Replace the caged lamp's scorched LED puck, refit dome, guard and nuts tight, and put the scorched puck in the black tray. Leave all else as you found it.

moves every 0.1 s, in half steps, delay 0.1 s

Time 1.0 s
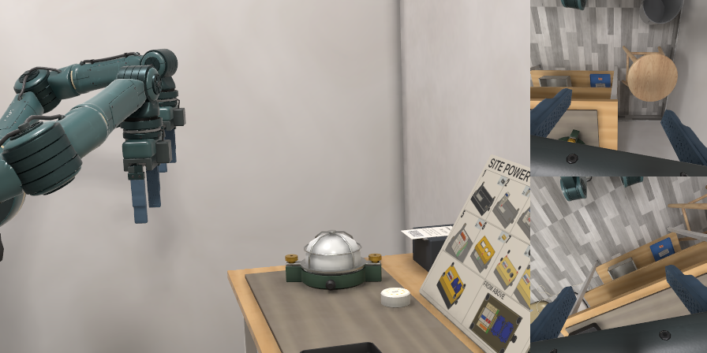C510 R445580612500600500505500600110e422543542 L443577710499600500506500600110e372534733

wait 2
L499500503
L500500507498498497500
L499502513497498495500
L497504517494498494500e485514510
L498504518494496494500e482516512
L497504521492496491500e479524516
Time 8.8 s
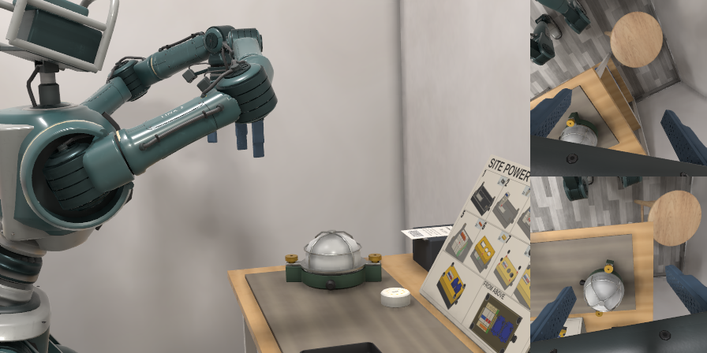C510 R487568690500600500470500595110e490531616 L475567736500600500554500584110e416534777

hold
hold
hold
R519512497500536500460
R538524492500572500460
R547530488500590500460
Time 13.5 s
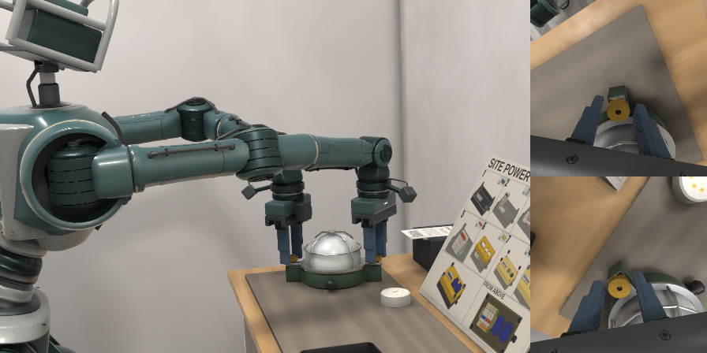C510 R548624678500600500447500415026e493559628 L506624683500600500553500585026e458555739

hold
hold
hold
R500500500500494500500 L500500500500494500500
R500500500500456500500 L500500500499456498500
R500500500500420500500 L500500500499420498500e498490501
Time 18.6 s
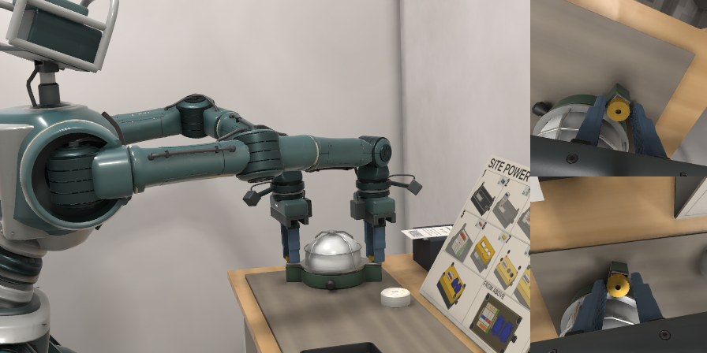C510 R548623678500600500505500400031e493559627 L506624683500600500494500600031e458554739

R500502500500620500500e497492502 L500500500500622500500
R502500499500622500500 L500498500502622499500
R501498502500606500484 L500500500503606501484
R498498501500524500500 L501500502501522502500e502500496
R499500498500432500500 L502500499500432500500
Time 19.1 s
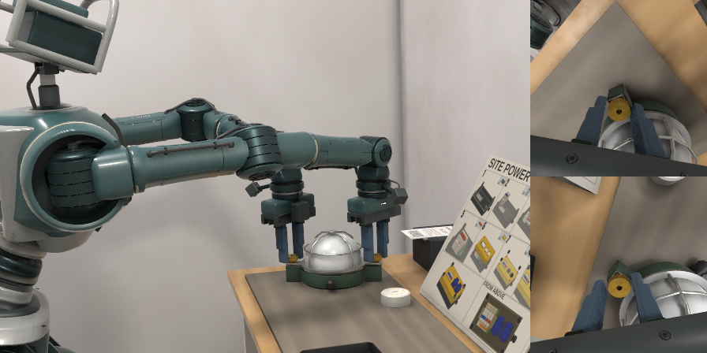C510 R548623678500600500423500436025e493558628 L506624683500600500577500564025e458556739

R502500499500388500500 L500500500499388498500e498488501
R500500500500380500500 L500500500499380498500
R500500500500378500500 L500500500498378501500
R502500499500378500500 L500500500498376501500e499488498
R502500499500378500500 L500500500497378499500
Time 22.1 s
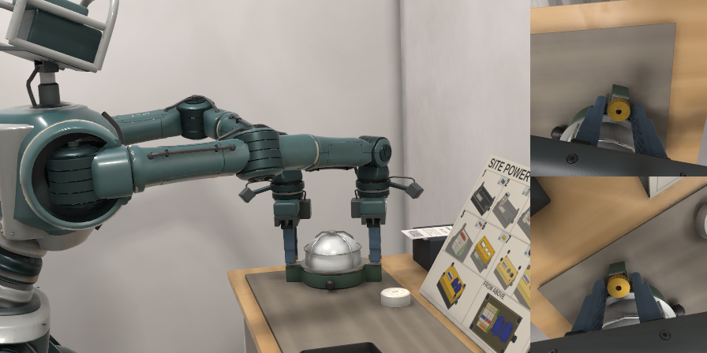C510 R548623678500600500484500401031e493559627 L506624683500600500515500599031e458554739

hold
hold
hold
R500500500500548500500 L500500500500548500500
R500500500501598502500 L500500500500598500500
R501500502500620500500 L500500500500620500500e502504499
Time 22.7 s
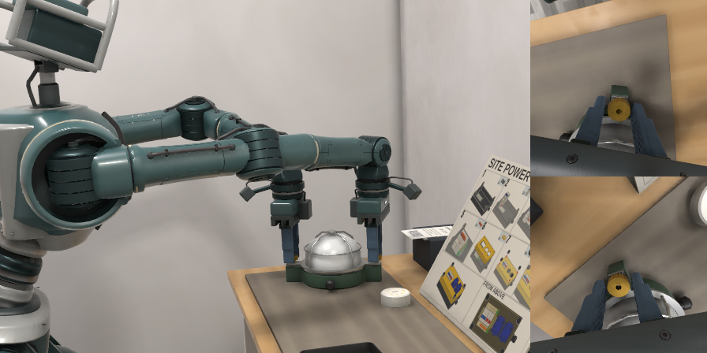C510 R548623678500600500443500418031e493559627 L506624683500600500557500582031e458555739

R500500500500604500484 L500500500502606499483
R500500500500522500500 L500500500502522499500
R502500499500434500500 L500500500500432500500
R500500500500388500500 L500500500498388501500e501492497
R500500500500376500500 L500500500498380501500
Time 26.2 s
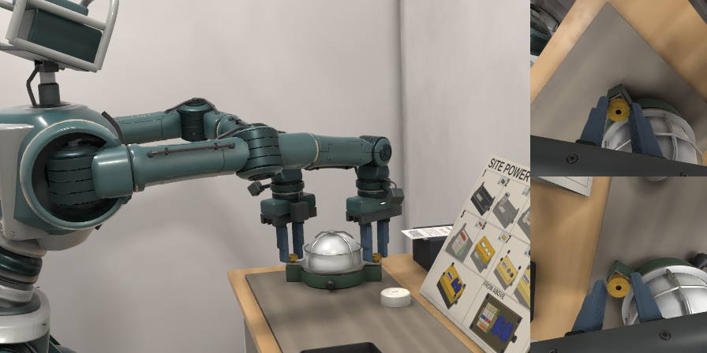C510 R548623678500600500423500436025e493558627 L506624683500600500577500564025e458555740

R500500500500386500500 L500500500500388500500e501496497
R500500500500380500500 L500498500498380501500
R500500500500380500500 L500500500498378501500e499488498
R500500500500378500500 L500500500497378499500
R500500500500378500500 L500500500497378499500
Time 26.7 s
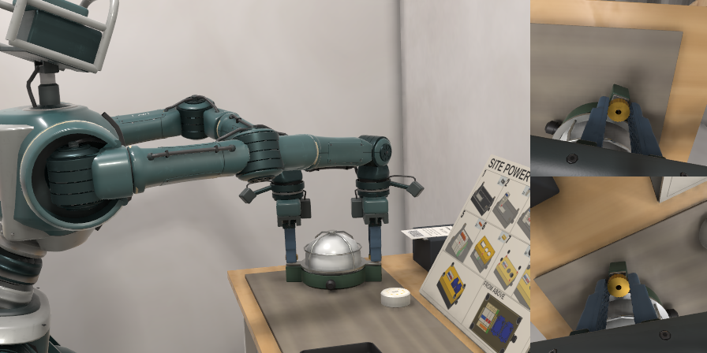C510 R548623678500600500531500405025e493559627 L506624683500600500469500595025e458553739

R500500500500396500510 L500500500497396499510e500494500
R500500500500478500506 L500500500500478500506
R500500500500568500500 L500500500500568500500
R500500500500612500500 L500500500500612500500e497506507
R500500500500620500500 L501500502500620500500
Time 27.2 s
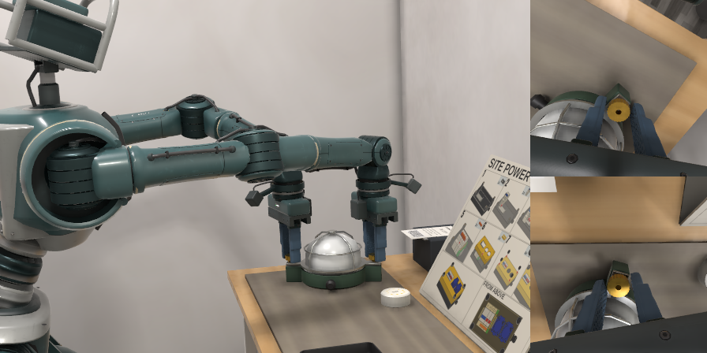C510 R548623678500600500506500400031e493560627 L506624683500600500494500600031e458554739

R500500500500622500500 L500500500500622500500
R500500500500622500500e498490501 L500500500500622500500e499504503
R500500500500622500500 L500500500502622499500
R500500500500604500484 L500498500502604499484
R500500500500522500500 L500500500501522502500
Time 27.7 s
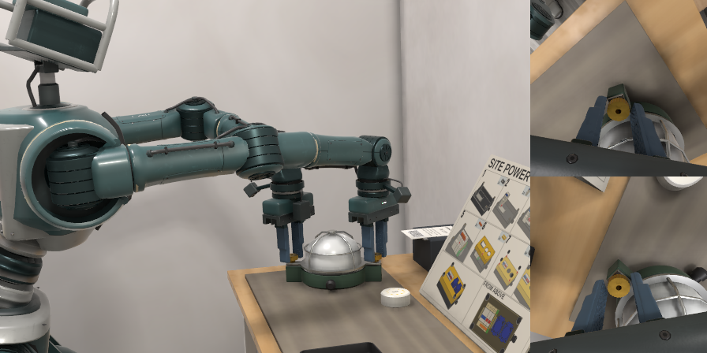C510 R548623678500600500420500440025e493558627 L506624683500600500580500560026e458555740

R500498500500432500500 L500500500498434501500e502496496
R500498500500388500500 L500500500500388500500
R500498500500380500500 L500500500500378500500e499488498
R500498500500378500500 L500500500497378499500
R500498500500378500500 L500500500497378499500
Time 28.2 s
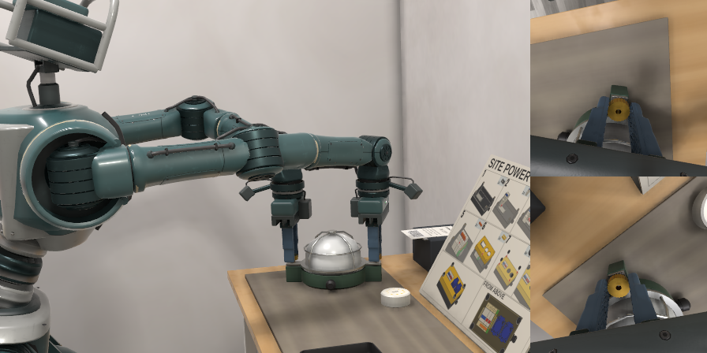C510 R548623678500600500498500400025e493559628 L506624683500600500502500600025e458554739

R500498500500378500500 L500500500497378499500e498492501
R500498500500394500510 L500500500497394499510
R500500500500478500506 L500500500500478500506
R500500500500568500500 L500500500500568500500e498500504
R500502500500612500500 L500502500500612500500
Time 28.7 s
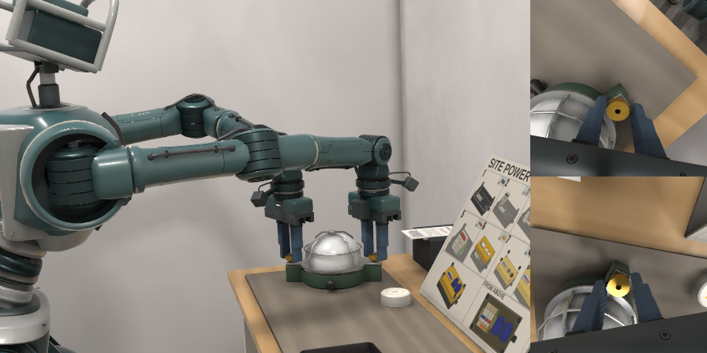C510 R548623678500600500528500404031e493559628 L506624683500600500472500596031e458553739

R500500500500620500500 L500500500500620500500
R500500500500622500500 L500500500500622500500e499506503
R500500500500622500500 L500500500500622500500
R500500500500622500500 L500500500502622499500
R500500500500606500484 L500500500502606499484
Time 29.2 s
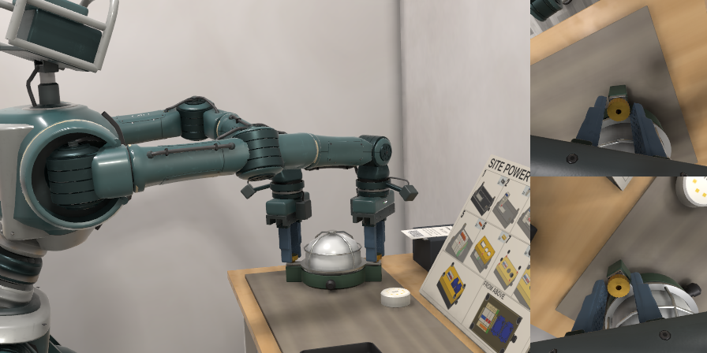C510 R548623678500600500434500425031e493559627 L506624683500600500566500575031e458555740

R500500500500524500500 L500500500500524500500e502496496
R500500500500432500500 L500500500500432500500
R500500500500386500500 L500500500500386500500
R500500500500388500500 L500500500498388501500
R500500500500428500500 L500500500498428501500e501492497
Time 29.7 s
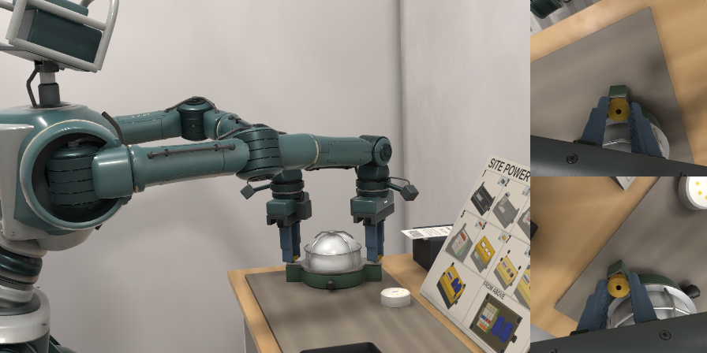C510 R548623678500600500474500404024e493559627 L506624683500600500527500596025e458555739

L500500500500472500500
R500500500500496500500
hold
R500500500500492500500 L500500500500492500500
R500500500500450500500 L500500500500452500500
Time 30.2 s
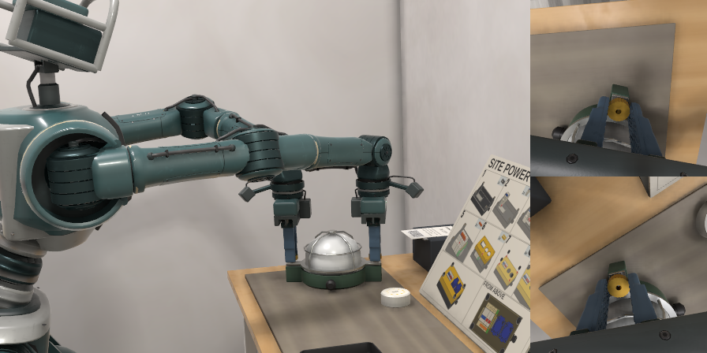C510 R548623678500600500487500401024e493559627 L506624683500600500512500599025e458554739

R499500498500406500500 L500500500498406501500
R499500498500384500500 L500500500498384501500e501492497
R500500500500394500510 L500500500499396498510
R500500500500476500507 L500500500499476498506
R500500500500568500500 L500500500500566500500
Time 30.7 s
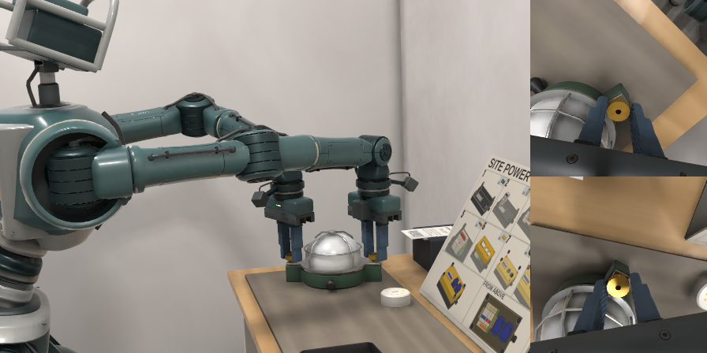C510 R548623678500600500548500412031e493560627 L506624683500600500452500588031e458553739

R500500500500612500500 L500500500500612500500e501510502
R500500500500620500500 L500500500500622500500
R500500500500622500500e500490500 L500500500501622502500e498506501
R500500500500622500500 L500502500503620501500
R500498500500622500500 L500500500502622499500e500500500
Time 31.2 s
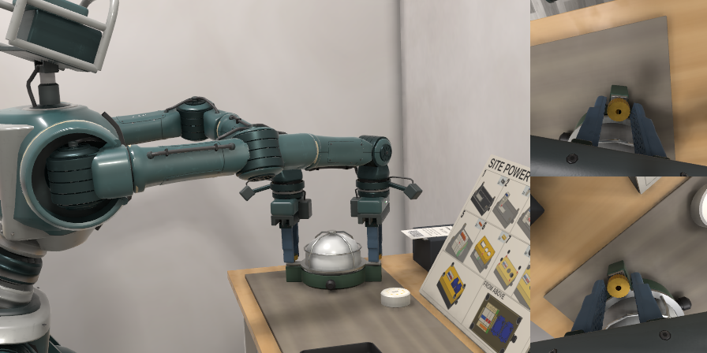C510 R548623678500600500452500412031e493558627 L506624683500600500548500588031e458555739

R500498500500606500484 L500500500500606500484
R500500500500522500500 L501498502500524500500
R500500500500432500500 L500500500500432500500
R500500500500388500500 L500500500500386500500e501492497
R500500500500380500500 L500500500500380500500
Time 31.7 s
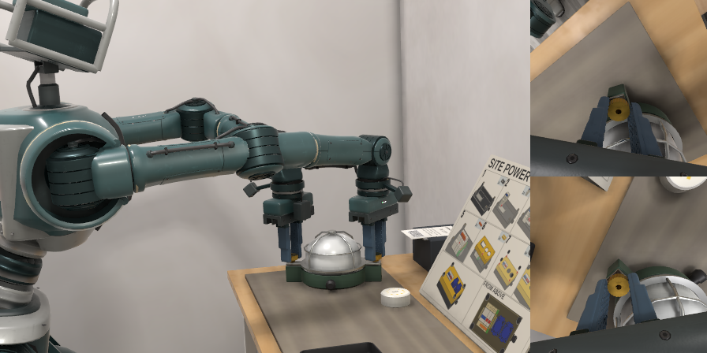C510 R548623678500600500454500411024e493558627 L506624683500600500545500589024e458555739

R500500500500378500500 L500500500499378498500
R500500500500378500500 L500500500497378499500e498490501
R500500500500378500500 L500500500497378499500
R500500500500394500510 L500500500498394501510
R500500500500478500507 L500500500500478500507e500500500
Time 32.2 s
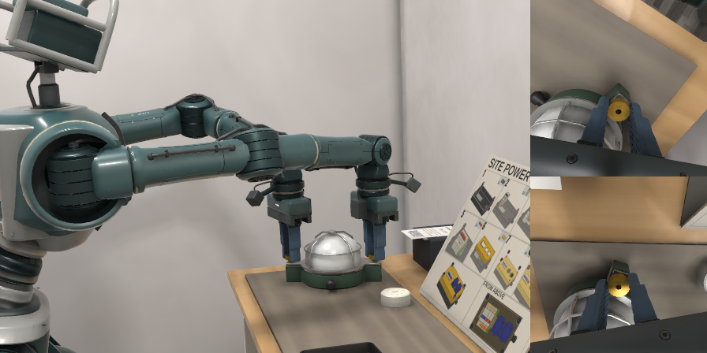C510 R548623678500600500559500419031e493559627 L506624683500600500441499580030e458553739

R500502500500568500500 L500500500500568500500
R500502500500612500500 L500500500500612500500e499504503
R500500500500620500500 L500502500500622500500
R500498500500620500500 L500500500500622500500
R500500500500622500500 L500500500500622500500e499508503
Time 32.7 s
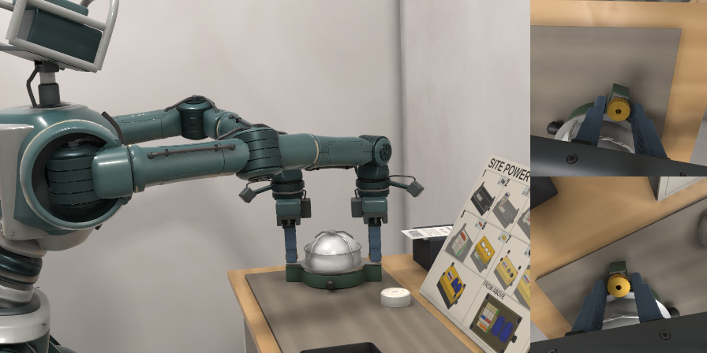C510 R548623678500600500473500404031e493559627 L506624683500600500528500596031e458555739

R500500500500622500500 L501500502502620499500
R500500500500606500484 L500500500502606499484
R500498500500522500500 L500500500500522500500e502494496
R500500500500432500500 L500500500500432500500
R500500500500388500500 L500500500500388500500
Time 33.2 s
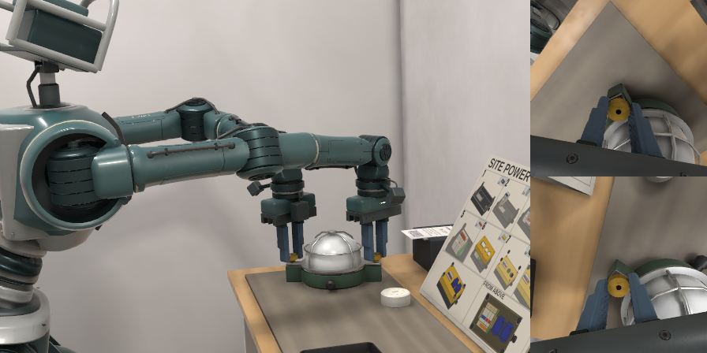C510 R548623678500600500445500416025e493558627 L506624683500600500555500583024e458555739

R500500500500380500500 L500500500498380501500
R500500500500378500500 L500500500498378501500e501492497
R500500500500378500500 L500500500498376501500
R500500500500378500500 L500500500497376499500
R500500500500394500510 L500498500499394498510e501490497
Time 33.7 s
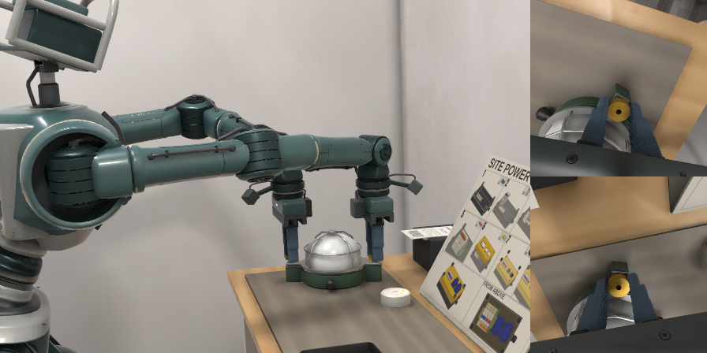C510 R548623678500600500550500413025e493559627 L506624683500600500450500586025e458554739

R500500500500476500506 L500500500500478500507
R500500500500566500500 L500500500500568500500
R500500500500612500500 L500500500498612501500e497506507
R500500500500622500500 L500500500500620500500
R500500500500622500500e500490500 L500500500502622499500e500506500
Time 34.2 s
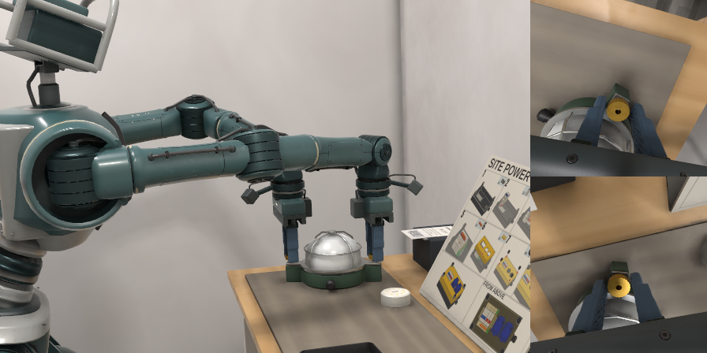C510 R548623678500600500495500400031e493559627 L506624683500600500505500600031e458554739

R500500500500622500500 L500500500500624500500
R500498500500622500500 L500500500501622502500
R500498500500606500484 L500500500502604499484e502504499
R500500500500522500500 L500500500500522500500
R500500500500432500500 L500500500500432500500
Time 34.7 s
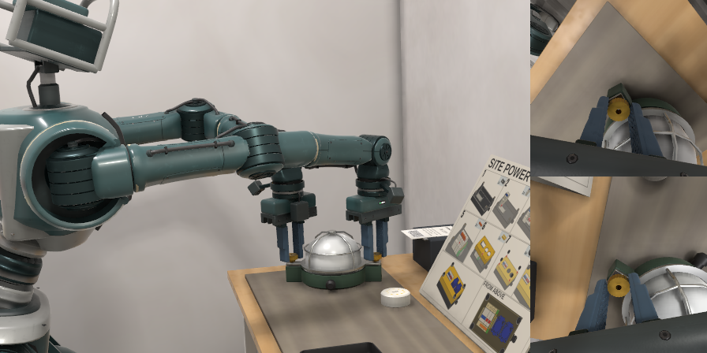C510 R548623678500600500423500436025e493558627 L506624683500600500577500564025e458556739

R500500500500388500500 L500500500500388500500e499488498
R500500500500378500500 L500500500500378500500
R500500500500378500500 L500500500500378500500
R500500500500378500500 L500500500497380499500e498490501
R500500500500378500500 L500500500497380499500
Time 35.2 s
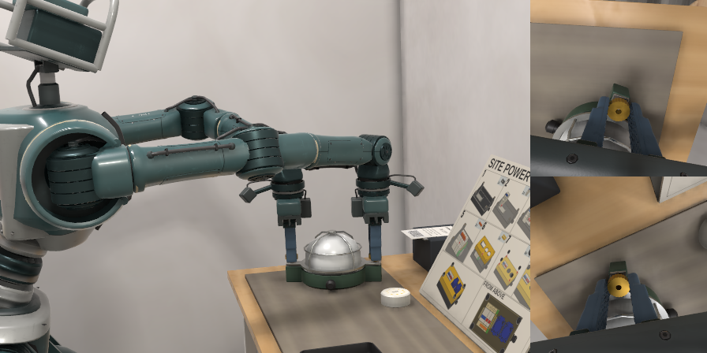C510 R548623678500600500520500402025e493559627 L506624683500600500480500598025e458553739

R500500500500394500510 L500500500499394498510
R500500500500478500506 L500500500499476498506
R500500500500568500500 L500500500500568500500e499506503
R500500500500614500500 L500500500500614500500
R500500500500622500500 L500500500500622500500e499504503
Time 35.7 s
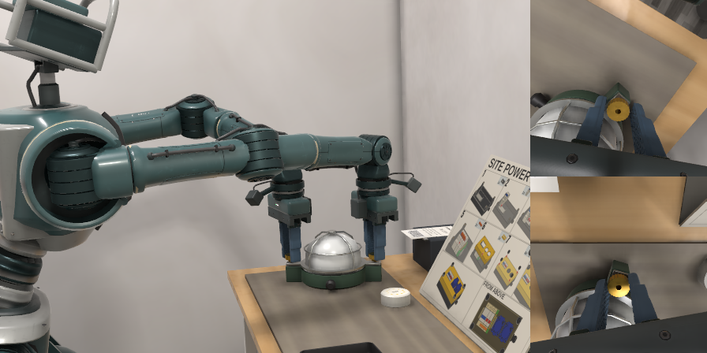C510 R548623678500600500517500401025e493559627 L506624683500600500483500599031e458554739

R500500500500622500500 L500500500500622500500
R500500500500622500500 L500500500502622499500
R500500500500622500500 L500500500503622501500e500506500
R500500500500604500484 L500500500503604501484
R500500500500522500500 L500500500500522500500
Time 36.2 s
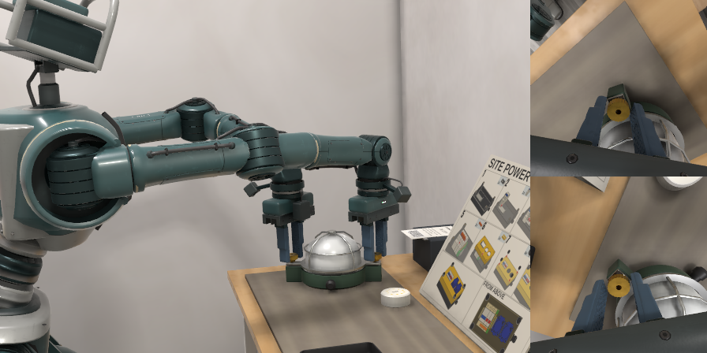C510 R548623678500600500420500440025e493558627 L506624683500600500580500560026e458555739

R500500500500432500500 L500500500498432501500e498494501
R500500500500388500500 L500500500498388501500
R500500500500380500500 L500500500500380500500
R500500500500380500500 L500500500500378500500e499490498
R500500500500378500500 L500500500497378499500
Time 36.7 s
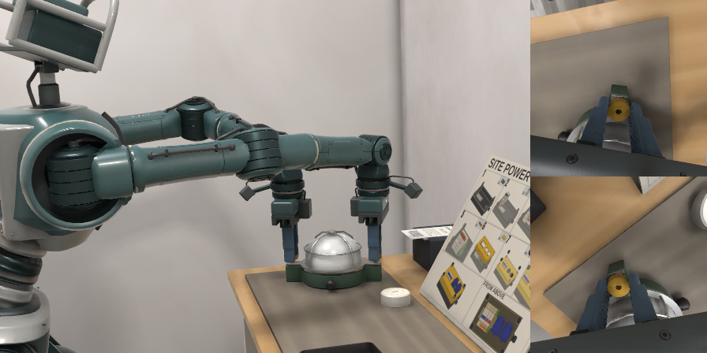C510 R548623678500600500509500400025e493559627 L506624683500600500491499600025e458554739

R500500500500378500500 L500500500497378499500
R500500500500394500510 L500500500497396499510e498490501
R500500500502478499506 L500500500499478498506
R500500500500568500500 L500500500500566500500
R500500500500612500500 L500500500500612500500
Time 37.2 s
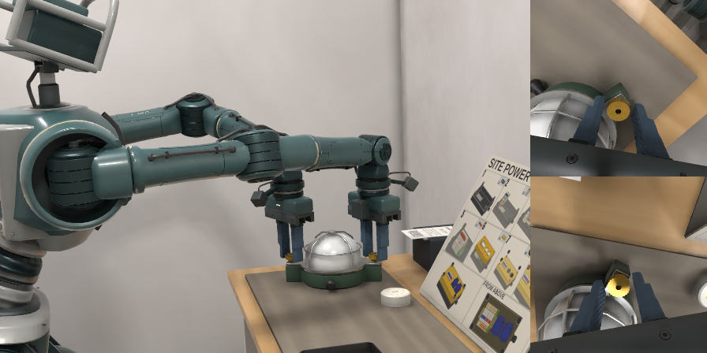C510 R548623678500600500528500404035e493559627 L506624683500600500472500596031e458553739

R500500500500612500500 L501500502500612500500e499504503
R501500497500572500500 L500500500500572500500
R500500500500528500500 L499500498500528500500
hold
hold
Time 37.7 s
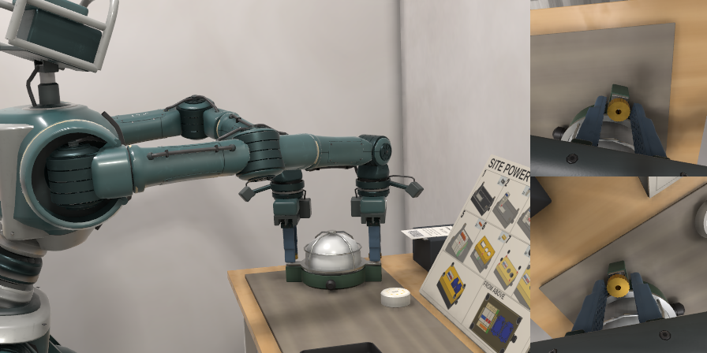C510 R548623678500600500485500401031e493559627 L506624683500600500515500599031e458554739

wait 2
R500500500500548500500 L500500500500548500500
R500500500500598500500 L500500500502598499500
R500500500500620500500e498492504 L501500502502620499500e501506502
R500500500500606500484 L501500502502606499484
R500498500500522500500 L500500500500522500500
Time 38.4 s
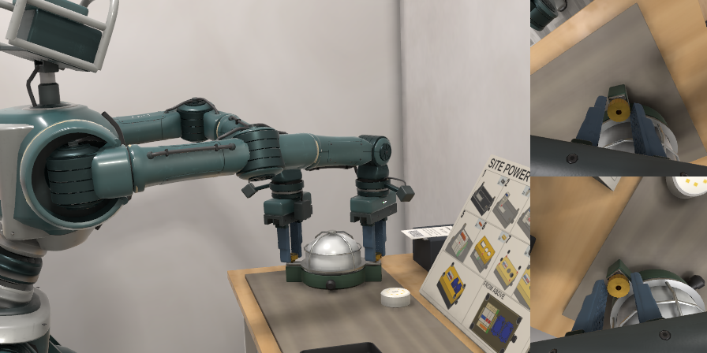C510 R548623678500600500426500432031e493558627 L506624683500600500574500568031e458555740

R499500498500432500500 L499500498498432501500e501492497
R500500500500388500500 L500500500498388501500
R500500500500378500500 L500500500498380501500
R500500500500376500500 L500500500498378501500
R500500500500380500500 L500500500498378501500e499488498
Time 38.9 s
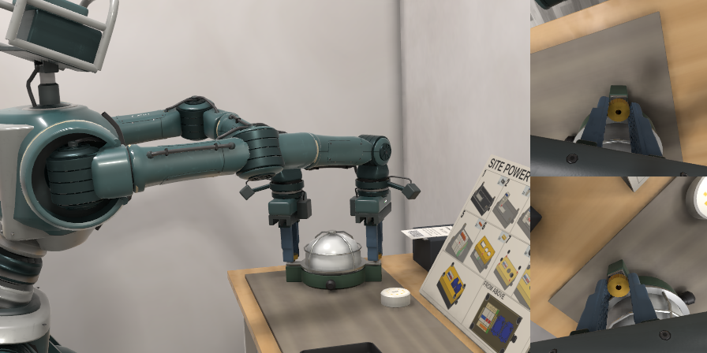C510 R548623678500600500499500400024e493559627 L506624683500600500502500600025e458554739

R500500500500380500500 L500500500497378499500
R500500500500394500510 L500500500497394499510
R500500500500476500507 L501500502498476501506
R500500500500568500500 L501500502500568500500e499504503
R502500499500614500500 L500500500500614500500
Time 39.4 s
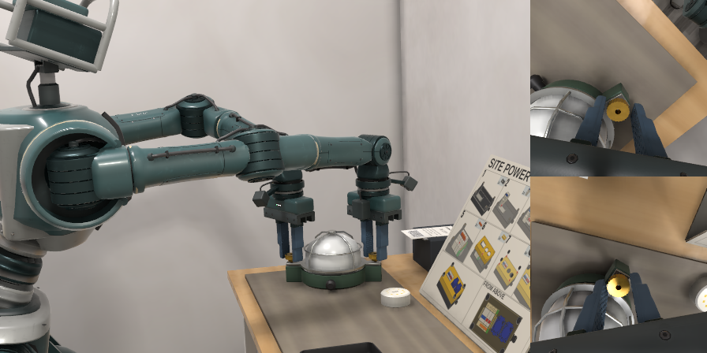C510 R548623678500600500548500412031e493559627 L506624683499600500452500588031e458553739

R500500500500622500500 L499500498500622500500
R500500500500620500500 L500500500500620500500e498502504
R500500500500620500500 L500500500502620499500
R500498500500622500500 L500500500502622499500
R500500500500606500483 L500500500500606500484
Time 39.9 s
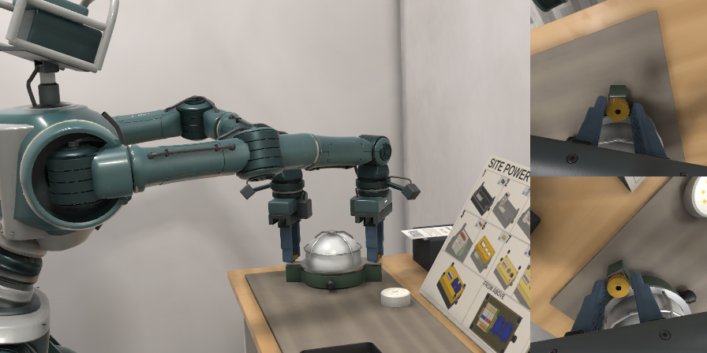C510 R548623678500600500442500418031e493558627 L506624683500600500558500582031e458555739

R500500500500522500500 L500500500500522500500e500500500
R500500500500432500500 L500500500500432500500
R500500500500388500500 L500500500500388500500e501492497
R500500500500380500500 L500500500500378500500
R500500500500378500500 L500500500500378500500e499490498
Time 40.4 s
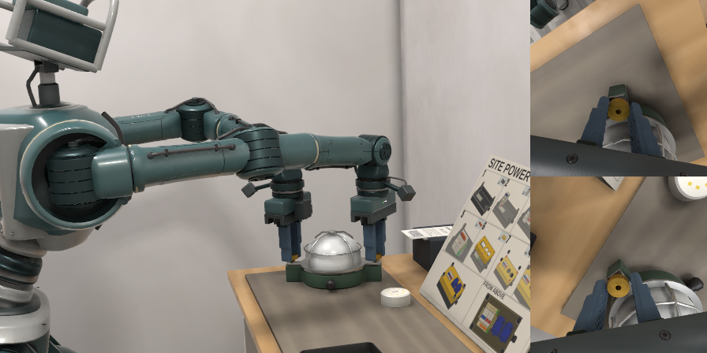C510 R548623678500600500465500406025e493559627 L506624683500600500535500594025e458555739

R500500500500378500500 L500500500497378499500
R499500498500378500500 L500500500497378499500e501488497
R499500498500394500510 L500500500498394501510
R499500498500478500506 L500500500500478500506
R500500500500568500500e498492504 L500500500500568500500e499502503
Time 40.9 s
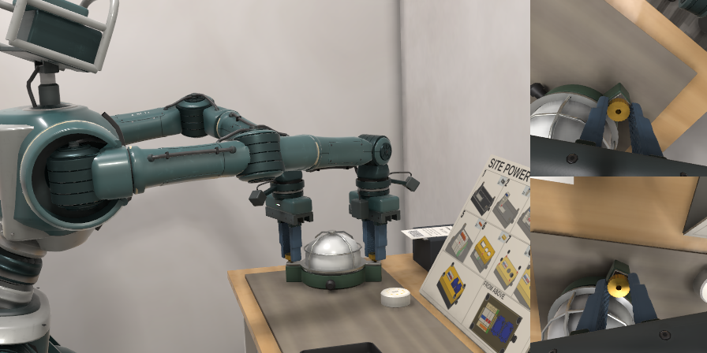C510 R548623678500600500559500419030e493560626 L506624683500600500441499580034e458553739

R500500500500612500500 L500500500500612500500
R500500500500620500500 L500500500500620500500
R500500500500620500500 L500500500500620500500
R501498502500620500500 L500500500500622500500e502504499
R501498502500622500500 L500500500502622499500
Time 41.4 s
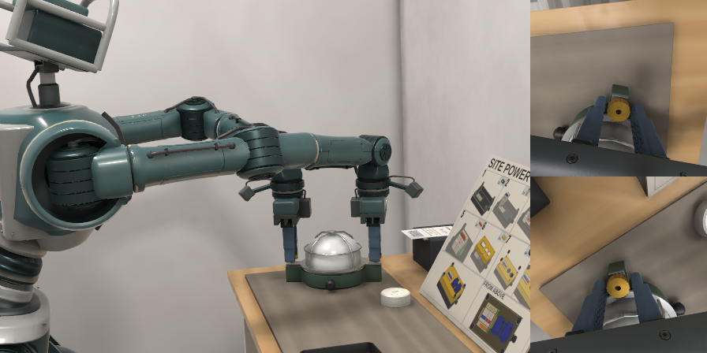C510 R548623678500600500462500407031e493558627 L506624683500600500538500593031e458555739

R500500500500606500484 L500500500502604499484
R500500500500522500500 L500500500500522500500
R500500500500432500500 L500500500500432500500e501492497
R500500500500388500500 L500500500500388500500
R500500500500378500500 L500500500498380501500
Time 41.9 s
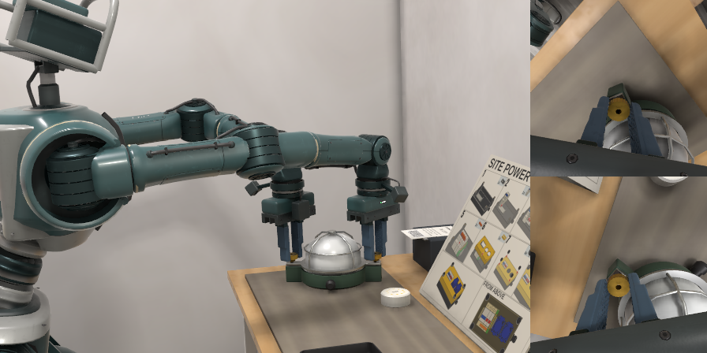C510 R548623678500600500454500411025e493558627 L506624683500600500546500589024e458555739

R500500500500378500500 L500500500498378501500e501494497
R500500500500378500500 L500500500498378501500
R500500500500378500500 L500500500497378499500e501486497
R500500500500394500510 L500500500499394498510
R500500500500478500506 L500500500499478498507
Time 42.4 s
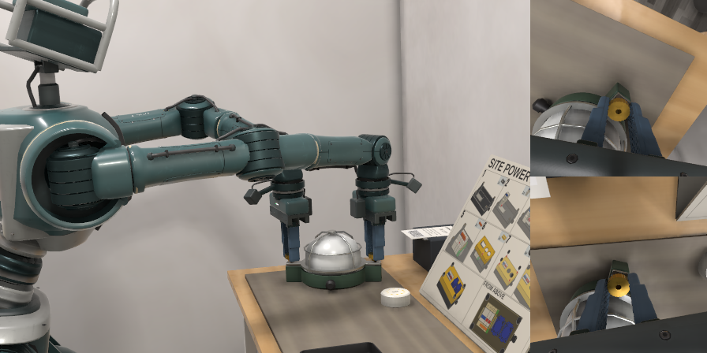C510 R548623678500600500550500413025e493559627 L506624683500600500450499587024e458552738

R500500500500568500500 L500500500500568500500
R500500500500612500500 L500500500500612500500
R502500499500620500500 L500500500500620500500e499504503
R500500500500622500500 L500500500500622500500
R498500501500622500500 L500500500502622499500
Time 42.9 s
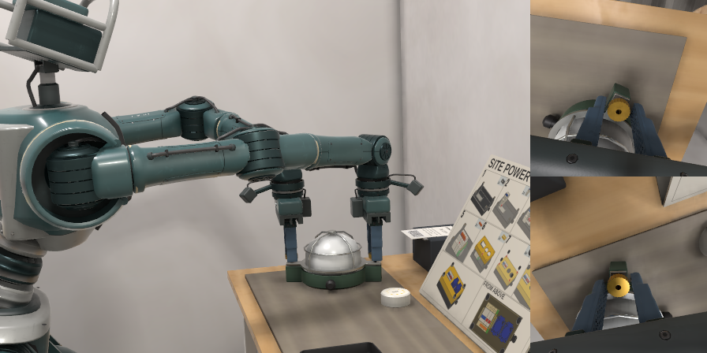C510 R548623678500600500472500404030e493559627 L506623683500600500528500596031e458554739

R500500500500620500500 L498502501503620501500e500504500
R502500499500606500484 L500500500503606501484
R500500500500522500500 L502498499500522500500
R498500501500432500500 L500500500498432501500
R500500500500388500500 L500500500498388501500e498494501
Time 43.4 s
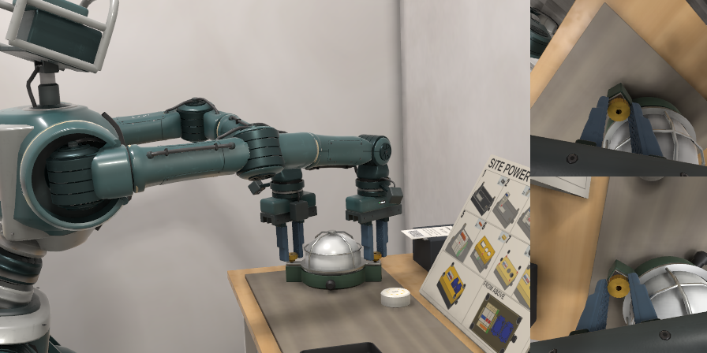C510 R548623678500600500428500430024e493558626 L506624683500600500572500570025e458556739

R500500500500378500500 L500500500500378500500
R500500500500378500500 L500500500499378498500e501488497
R500500500500378500500 L500500500497378499500
R500498500500378500500 L500500500497378499500
R500498500500394500510 L500500500498394501510e501494497
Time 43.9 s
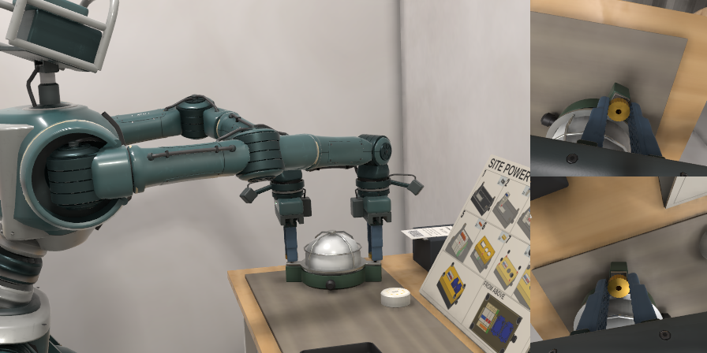C510 R548623678500600500531500405024e493559627 L506624683500600500469500595024e458554739

R500500500500478500507 L500500500500478500507
R500502500500568500500e499492503 L500500500502568499500e500502500
R500500500500612500500 L500500500500612500500
R498498501500622500500 L500500500501622502500e500504500
R500500500500622500500 L500500500503622501500
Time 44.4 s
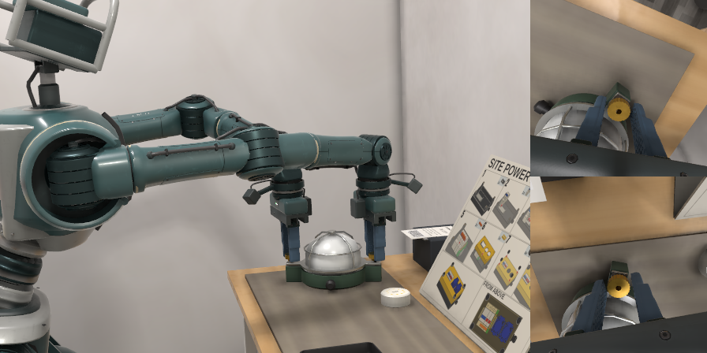C510 R548622678500600500495500400031e493558627 L506624683500600500505500600031e458554739

R502500499500622500500 L500500500502622499500
R500500500500620500500 L498500501500622500500
R498500501500604500484 L500500500500604500484e498502504
R500500500500524500500 L500500500500522500500
R500500500500432500500 L500500500500432500500
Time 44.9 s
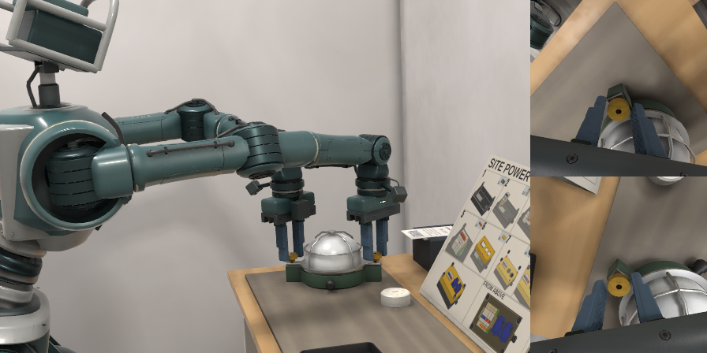C510 R548623678500600500420500440026e493558627 L506624683500600500580500560025e458555740

R500500500500386500500 L500500500500388500500e501492497
R502500499500388500500 L500500500500388500500
R502500499500428500500 L500500500500426500500
R500500500500472500500
hold
